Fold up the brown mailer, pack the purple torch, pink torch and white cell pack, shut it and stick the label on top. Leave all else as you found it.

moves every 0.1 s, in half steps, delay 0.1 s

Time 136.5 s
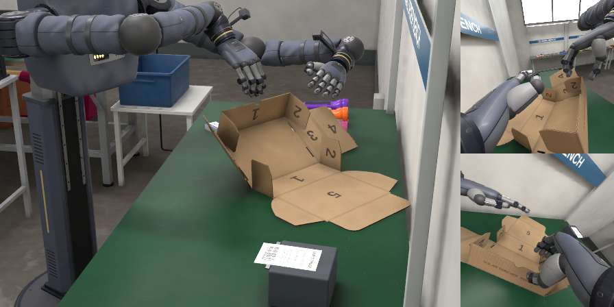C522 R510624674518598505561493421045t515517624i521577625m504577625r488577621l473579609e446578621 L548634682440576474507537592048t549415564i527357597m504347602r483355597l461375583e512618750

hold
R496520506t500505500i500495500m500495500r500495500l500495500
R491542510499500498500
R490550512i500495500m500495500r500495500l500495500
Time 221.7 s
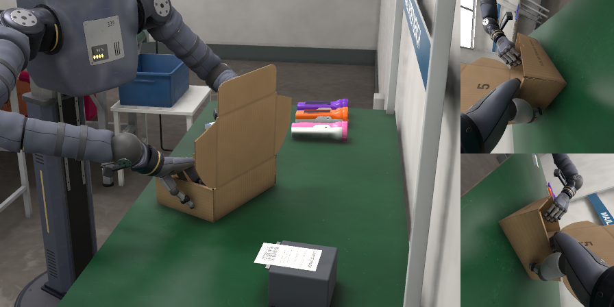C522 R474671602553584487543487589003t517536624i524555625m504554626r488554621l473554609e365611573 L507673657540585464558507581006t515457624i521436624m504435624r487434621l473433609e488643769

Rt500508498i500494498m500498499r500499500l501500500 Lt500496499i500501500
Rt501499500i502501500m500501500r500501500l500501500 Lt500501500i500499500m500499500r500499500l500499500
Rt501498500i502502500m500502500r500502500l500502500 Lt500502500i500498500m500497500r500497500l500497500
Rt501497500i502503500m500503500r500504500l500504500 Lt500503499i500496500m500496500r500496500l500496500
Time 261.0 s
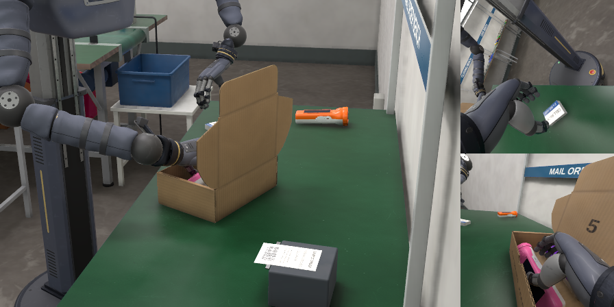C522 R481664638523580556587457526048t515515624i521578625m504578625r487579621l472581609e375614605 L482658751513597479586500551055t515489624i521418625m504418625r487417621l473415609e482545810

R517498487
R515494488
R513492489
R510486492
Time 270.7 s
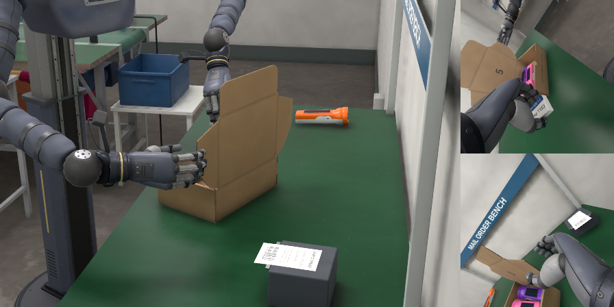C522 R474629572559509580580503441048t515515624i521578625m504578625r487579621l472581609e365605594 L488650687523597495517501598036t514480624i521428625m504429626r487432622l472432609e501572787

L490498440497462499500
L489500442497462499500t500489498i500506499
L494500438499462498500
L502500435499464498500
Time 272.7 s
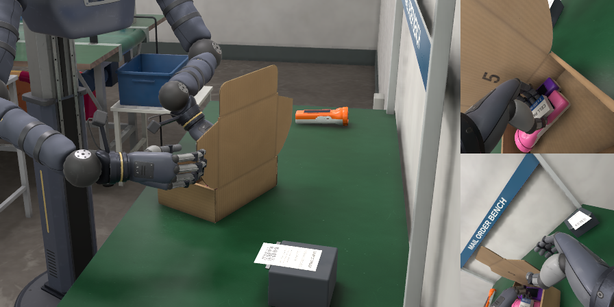C522 R474629572559509580580503441048t515515624i521578625m504578625r487579621l472581609e365605594 L489665624520597515424505565036t515480624i521428626m504429626r487432622l472432609e478612712

L501504502
hold
L500500500
hold
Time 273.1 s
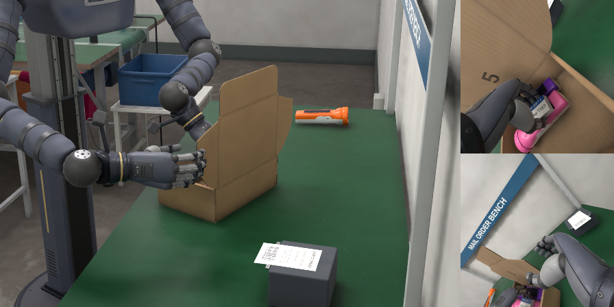C522 R474629572559509580580503441048t515515624i521578625m504578625r487579621l472581609e365605594 L489665624520597515424505565036t515480624i521428626m504429626r487432622l472432609e478612712

hold
hold
L500500500500500500500
hold
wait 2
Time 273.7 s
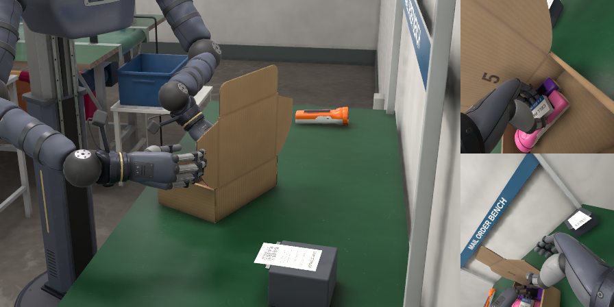C522 R474629572559509580580503441048t515515624i521578625m504578625r487579621l472581609e365605594 L489665624520597516424505565036t515480624i521428626m504429626r487432622l472432609e478612712

Lt501489498m500504499
R498500501500498500500 Lt500496500i500502500m500502500r500501500
Lt500501500i500499500m500499500r500499500l500499500
L501496502t500502500i500498500m500498500r500498500l500498500
L502472506t500503500i500497500m500497500r500496500l500496500
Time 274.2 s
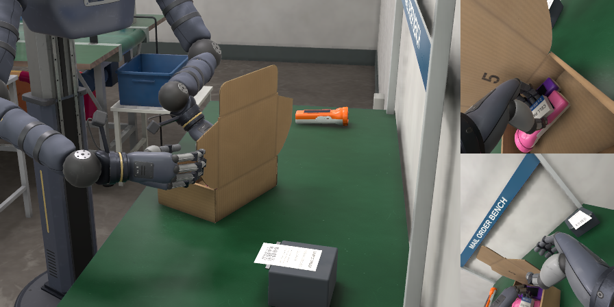C522 R474629572558509581581503441048t515515624i521578625m504578625r487579621l472581609e366605594 L489665624520597516424505565039t515482625i521427626m504428626r487431622l472432609e478612712

L502444512t500504500i500496500m500496500r500496500l500495500
L512430527496500501500t500507500i500492500m500491500r500488500l500487500
L525432544494500507500t500505500m500492499l501489500
L532452557484500514500i500496500m500495499l501492500e541494576
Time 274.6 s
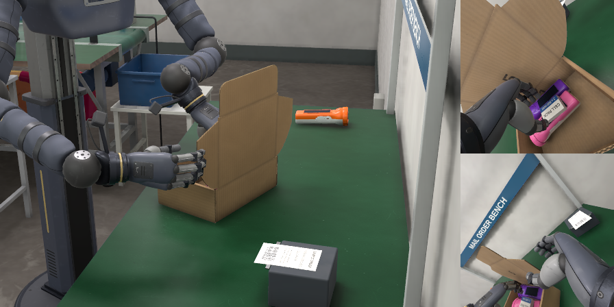C522 R474629572558509581581503441048t515515624i521578625m504578625r487579621l472581609e366605594 L491653628519597514424506565051t515487625i521420626m504421626r487422622l472422610e482611715

L537474561476498522500l500496500
L539484565473498525500
L539484565473498525500
L538484563472498523500t500499500
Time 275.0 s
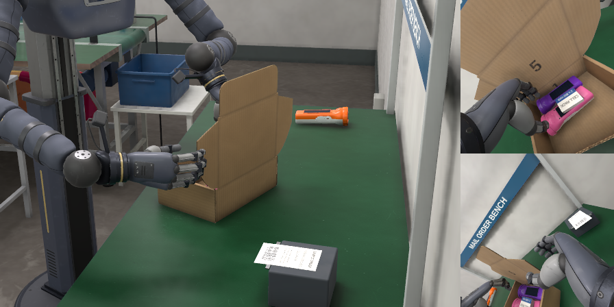C522 R474629572558509581581503441048t515515624i521578625m504578625r487579621l472581609e366605594 L499646643500600493422504563056t515489625i521418626m504418625r487418622l472415610e490609742

L538486563472498523500e516470611
L539488565471500526500
L539486565471500526500
L538486563472498523500
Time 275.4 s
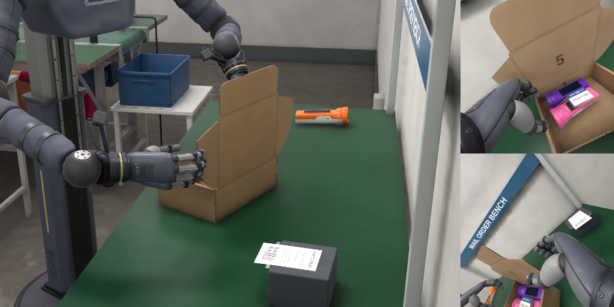C522 R474629572558509581581503441048t515515624i521578625m504578625r487579621l472581609e366605594 L506643654484596475421503562055t515488625i521418626m504418625r487418622l472415610e493604760

L537486561472498523500
L538488563471498526500
L537488561473500525500
L532490552476500522500
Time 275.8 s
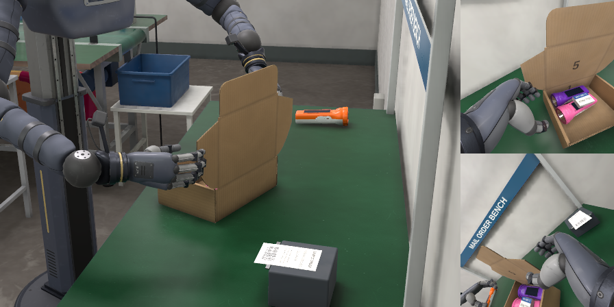C522 R474629572558509581581503441048t515515624i521578625m504578625r487579621l472581609e366605594 L514640667468584455420502560055t515488625i521418626m504418625r487418622l472415610e493592780

L526492542479498518500e515436535
L521492535482498515500e519438523
L518494525488498509500
hold
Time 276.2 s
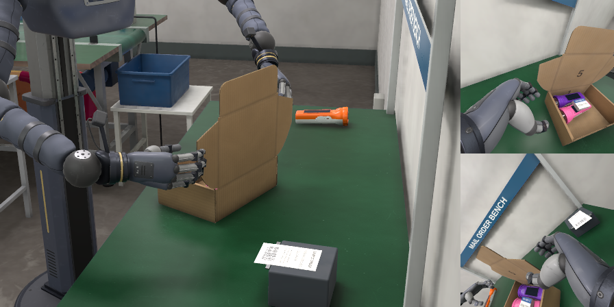C522 R474629572558509581581503441048t515515624i521578625m504578625r487579621l472581609e366605594 L519638676459572444419501559055t515488625i521418626m504418625r487418622l472415610e496578789

hold
L497498499
hold
R500506500e498508501 L500506500e502506499
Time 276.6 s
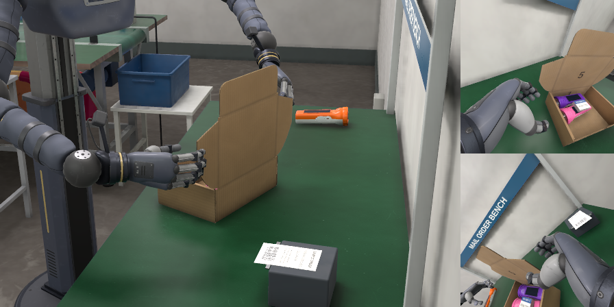C522 R474629572558509581581503441048t515515624i521578625m504578625r487579621l472581609e366605594 L520637677459571443419501559055t515488625i521418626m504418625r487418622l472415610e496576790

R500522500e498524501 L500522500e502522499
R500538500e500538500 L500538500e500538500
R500546500e501544502 L500546500e500544500
R500544500e501544502 L500544500e500544500
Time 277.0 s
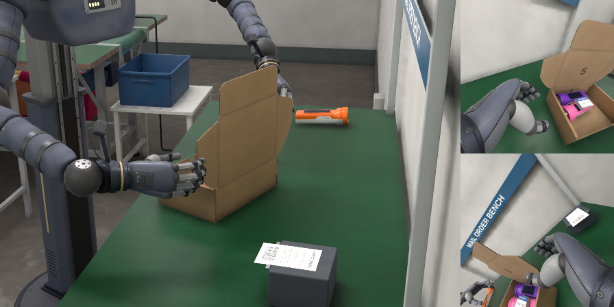C522 R474635572558509581581503441048t515515624i521578625m504578625r487579621l472581609e366609594 L520644677459571443419501559055t515488625i521418626m504418625r487418622l472415610e497580790

R500536500e497540499 L500536500e500538500
R500520500e497524499 L498520501e500524500
Re497506499
hold
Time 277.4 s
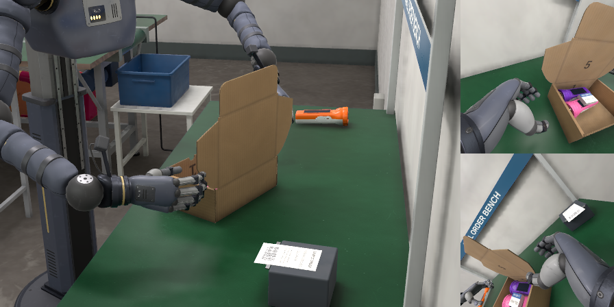C522 R474642572558509581581503441048t515515624i521578625m504578625r487579621l472581609e366618594 L520650677459571443419501559055t515488625i521418626m504418625r487418622l472415610e497588790

hold
hold
R500484500 L510492492492500507500t500495500i500505500m500505500r500505500l500503500e500506496
R500468500 L522482485484500514500t501492500i500504500m500502500l500505500e495522491
R500462500 L528478483482500515500t500497500m500503500r500503500l500501499
